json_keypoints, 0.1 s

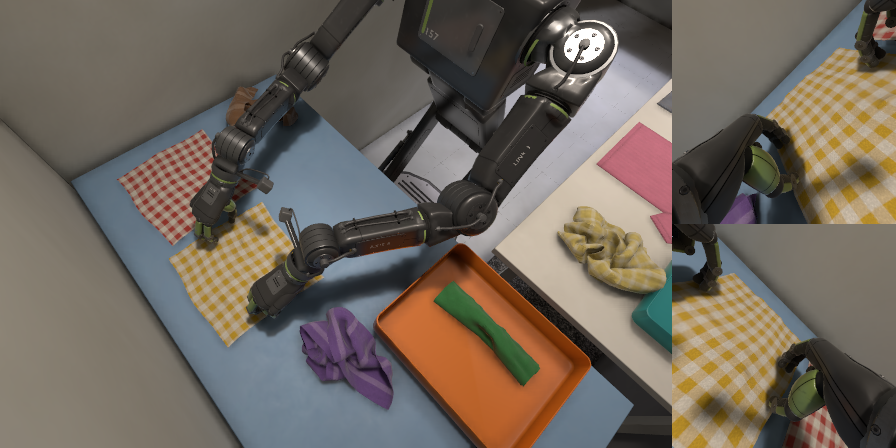R 659 -107 28, 2 0 -100, 98 18 2, 45, tips 15 17 124, 24 77 125, 6 77 125, -10 40 66, -22 39 59. L 666 109 26, 1 0 -100, -99 17 -1, 45, tips 15 -17 124, 24 -77 125, 6 -76 125, -10 -40 66, -21 -40 59. Base. Camera 745 349 830, -34 -32 -88, -76 65 5
{"right": {"points": [656.7, -108.0, 148.2, 627.1, -113.3, 27.5, 691.1, -101.6, 28.9], "thumb": [14.8, 16.7, 124.2], "index": [24.2, 76.7, 125.2], "middle": [6.2, 76.9, 125.5], "ring": [-9.9, 40.1, 65.9], "little": [-21.5, 38.7, 59.3]}, "left": {"points": [665.3, 109.4, 146.4, 634.1, 114.9, 26.1, 698.5, 103.8, 26.7], "thumb": [14.5, -16.6, 124.0], "index": [24.1, -77.4, 125.5], "middle": [6.4, -76.5, 125.0], "ring": [-9.8, -39.9, 66.1], "little": [-20.9, -39.5, 59.0]}, "base": [0.0, 0.0, 0.000]}

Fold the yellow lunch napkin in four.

{"right": {"points": [661.8, -107.8, 148.0, 631.3, -113.2, 27.6, 695.4, -101.4, 28.5], "thumb": [15.0, 16.7, 124.3], "index": [24.4, 76.5, 125.6], "middle": [6.2, 77.1, 125.3], "ring": [-10.0, 40.2, 65.6], "little": [-21.2, 38.7, 59.0]}, "left": {"points": [670.6, 108.8, 147.0, 638.5, 114.2, 27.0, 703.1, 103.1, 27.1], "thumb": [14.3, -16.6, 124.3], "index": [23.7, -77.3, 125.5], "middle": [6.3, -76.7, 124.8], "ring": [-9.9, -40.3, 65.6], "little": [-21.0, -39.6, 58.5]}}
